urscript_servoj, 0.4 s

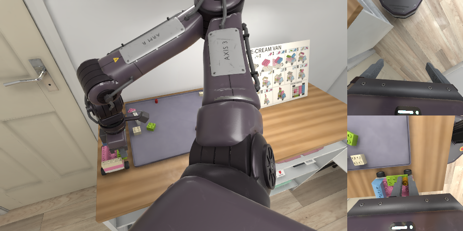R joints -32 126 30 128 -65 19 107, 383 -275 88, 0 0 -100, -70 72 0, 14. L joints 121 21 -115 93 -76 28 159, 504 90 140, 0 0 -100, 0 100 0, 110. Torso joints 629. Base. Head -63 43. Camera 93 -75 546, 33 -65 -69, -89 -45 0
servoj([-0.5569, 2.2032, 0.5172, 2.2346, -1.1271, 0.3239, 1.8681]) # right
rq_move(222) # right
servoj([2.1081, 0.3712, -2.0051, 1.6202, -1.3237, 0.4833, 2.7707]) # left
rq_move(0) # left
set_torso([0.629])
set_base([0.000, 0.000, 0.0000])
set_head([-1.0985, 0.7521])

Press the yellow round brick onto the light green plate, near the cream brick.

servoj([-0.5769, 2.2034, 0.5094, 2.2319, -1.1103, 0.3014, 1.8665]) # right
rq_move(254) # right
set_base([0.000, 0.000, -0.0002])
